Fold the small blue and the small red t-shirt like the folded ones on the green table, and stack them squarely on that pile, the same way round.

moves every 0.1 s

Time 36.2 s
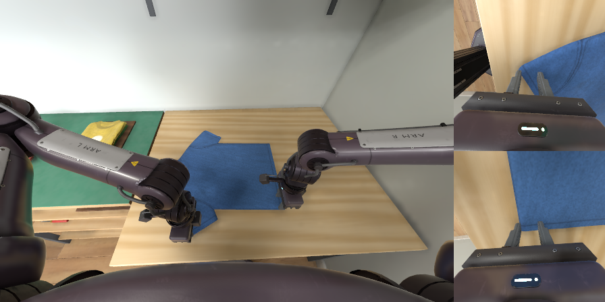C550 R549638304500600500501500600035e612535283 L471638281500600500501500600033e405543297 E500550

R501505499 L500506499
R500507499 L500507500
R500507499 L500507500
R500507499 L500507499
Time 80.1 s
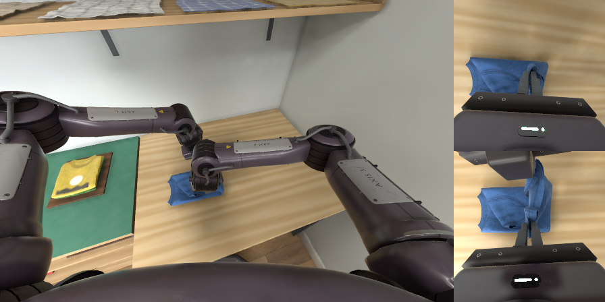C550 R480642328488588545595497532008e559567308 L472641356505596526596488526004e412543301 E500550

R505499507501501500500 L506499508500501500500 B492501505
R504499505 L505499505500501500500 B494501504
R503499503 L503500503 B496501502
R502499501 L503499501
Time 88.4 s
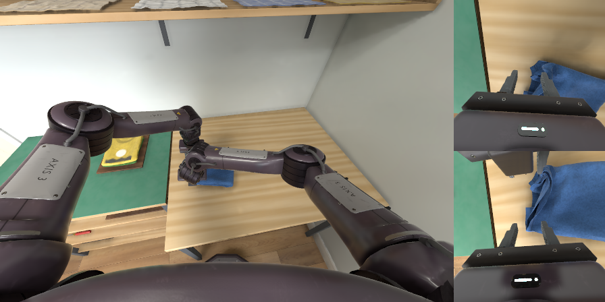C550 R461655341481588543598515513050e549578303 L457655370488598516599510513049e427551306 E500550

R509485500 L509483500
hold
hold
hold
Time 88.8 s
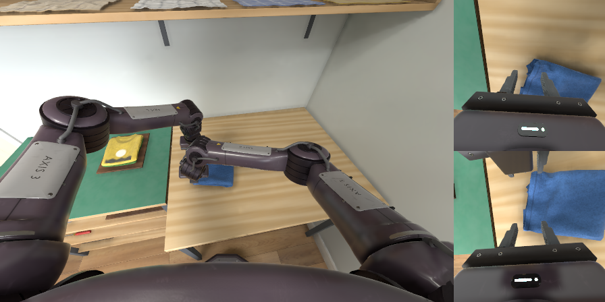C550 R463651341482588543598514513050e550577304 L459651371489598516599509513049e427549306 E500550

R501499499
hold
hold
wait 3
B505495493
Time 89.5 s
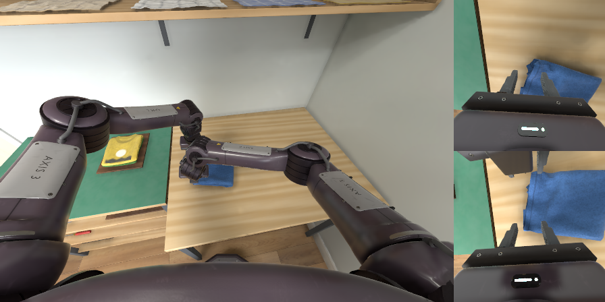C550 R463651341482588543598514513050e550577304 L459651371489598516599509513049e427549306 E500550

B514486479
B523476465
B528472458
B527473461
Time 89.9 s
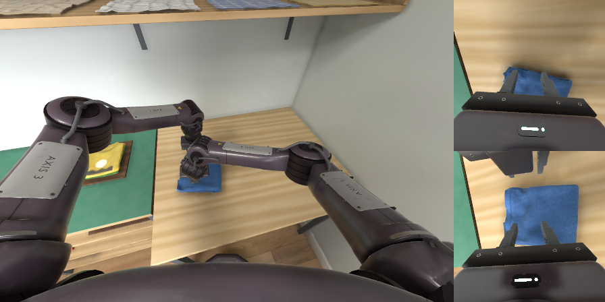C550 R464652342482588543598514513050e552577305 L460652371489598516599509513049e429550307 E500550

B519481473
L494496494501500499500 B508492489
B506499492
L492497494 B514498484
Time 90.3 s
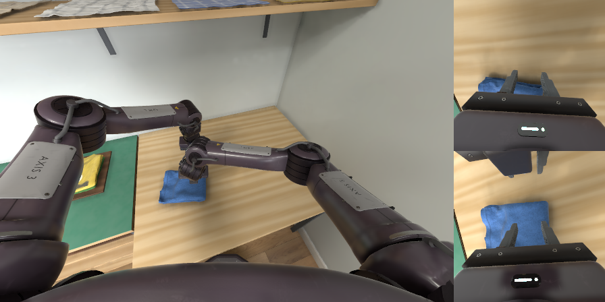C551 R462651340481588543598515513050e547577302 L458651369489598516599509513049e423548304 E500550

B525494473
B533491466
B534490464
B529491470
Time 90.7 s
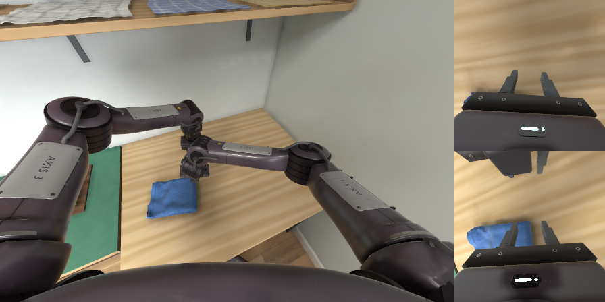C550 R464652342482589543598514513050e550577303 L459652371489598515599509513049e428550305 E500550

B519495481
B507498493
R496496492501500499500
hold
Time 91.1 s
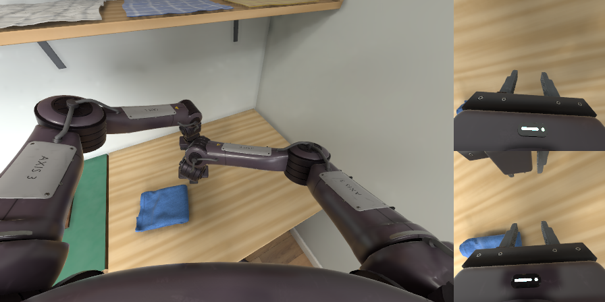C550 R463651340482588543598514513050e550577303 L459651370489598516599509513049e425548305 E500550

hold
R503502504
hold
hold
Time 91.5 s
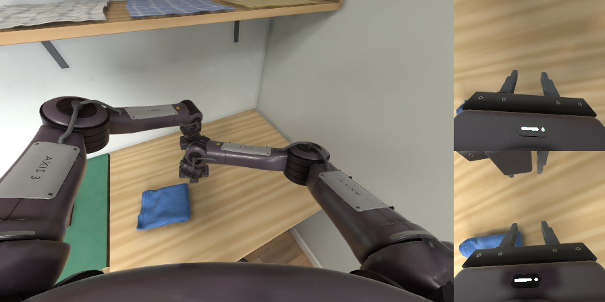C550 R463652341482588543598514513050e550577303 L459652371489598516599509513049e426549306 E500550

hold
hold
hold
R505500487498499503500 L504500486499499503503
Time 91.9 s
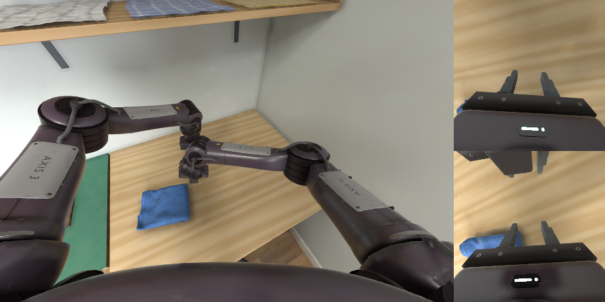C550 R463651341482588543598514513050e550577304 L459651371490598516599508513049e426549306 E500550

R510500473496498506504 L508500471498498506504
R513501463495497508500 L511500460497498509500
R512502458495496509507e535510494 L510501455496497511507
R510504455493495511500e537509492 L507504452495496513500
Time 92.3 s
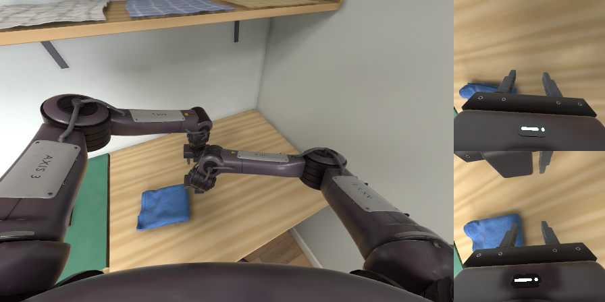C550 R467652327471588536595525516050e563582302 L462652355477597511597521516057e429548307 E500550

R506506455492495512511e537511489 L504507453494496515503e530503505
R502509459492494513500e534513486 L500509457494496515500e539500504
R498510464491494513514e529513485 L495509462494495516504e541500503
R493510471491495513500e522512486 L490510469494495515500e540506501
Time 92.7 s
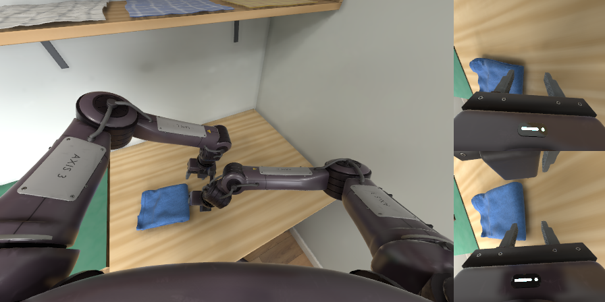C550 R468656309451585522587545519053e577587297 L462656337455589501588544519064e443548309 E500550

R489511478492495513500 L487510477494496514500e536511498
R485511485494496513500e506507493 L484511484495498513500e534513497
R484511491496498512500e504513489 L483511491496499512500e530515496
R485510496498500510500 L485510495498499510500e523518496
